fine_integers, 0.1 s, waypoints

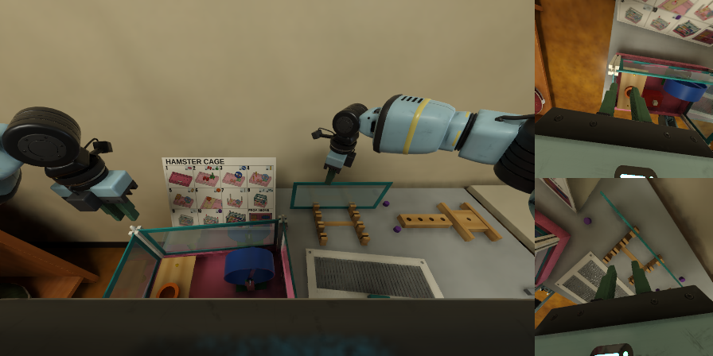R 533 -213 1008, -1 1 -100, 86 -52 -1, 28. L 338 329 1083, 0 0 -100, 0 -100 0, 24. Base. Head 0 45. Camera 106 0 1436, 71 0 -71, 0 -100 0
53296,-21269,100811,-27260,-15406,106,2756,33770,32863,108272,31413,25,-3,2355,0,0,0,6,7868

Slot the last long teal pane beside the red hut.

56298,-25268,99811,-25186,-18576,128,2756,33862,32917,108264,31402,219,18,2355,-47,-1,1,-14,7872
